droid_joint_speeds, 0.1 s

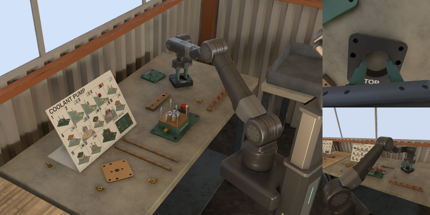R joints 10 67 32 0 81 -2, 766 -185 45, 0 0 -100, -13 -99 0, 43. Torso joints 444. Base. Camera -678 1226 1169, 63 -55 -55, -65 -76 1

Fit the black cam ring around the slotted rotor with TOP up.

[-0.04, -0.17, 0.13, 0.00, 0.04, -0.13, 0.36, 0.000, 0.000, 0.000, 0.00]
